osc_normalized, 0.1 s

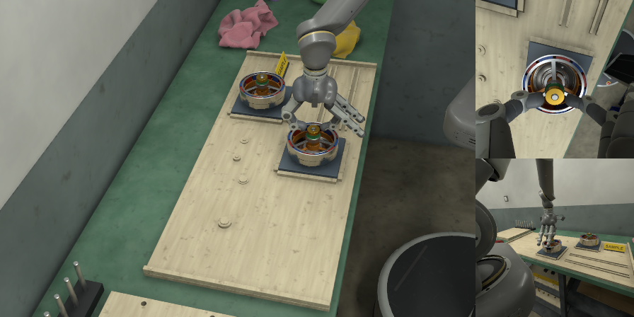R 454 285 116, 0 0 -100, -84 -54 0, 34, tips 0 -30 158, 30 125 157, 0 28 161, -30 125 157. Camera -224 1376 1174, 49 -56 -67, -78 -62 -6

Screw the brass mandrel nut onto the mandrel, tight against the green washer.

[0.000, 0.000, 0.000, 0.000, 0.000, 0.000, 0.71, 0.000, 0.037, 0.000, 0.000, 0.000, 0.000, 0.000, -0.037, 0.000, 0.000, 0.000, 0.000]
